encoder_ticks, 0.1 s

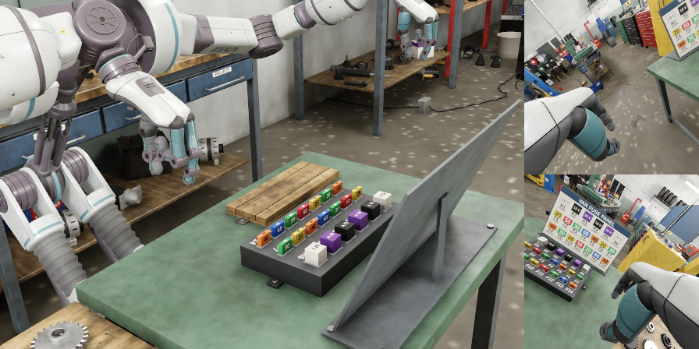R joints 137 67 -90 140 69 -85 76, 567 -210 219, 1 0 -100, 100 -4 1, 36, tips 21 20 153, 21 97 154, 9 55 92. L joints 27 75 34 94 80 -83 -7, 604 723 219, 1 0 -100, -100 4 -1, 8, tips 21 -38 153, 24 -78 155, 9 -55 92. Torso joints 384. Base. Camera 1239 -842 620, -55 72 -42, 81 59 -5
3609,2811,1022,3644,2834,1075,2916,36,21,20,153,21,97,154,9,55,92,2355,2902,2433,3114,2957,1108,1970,8,21,-38,153,24,-78,155,9,-55,92,384,0,0,2048

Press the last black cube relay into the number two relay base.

3609,2821,1026,3646,2841,1078,2909,35,21,20,153,21,97,154,9,55,92,2355,2903,2432,3114,2957,1109,1970,7,21,-38,152,23,-78,155,9,-54,92,384,0,0,2048
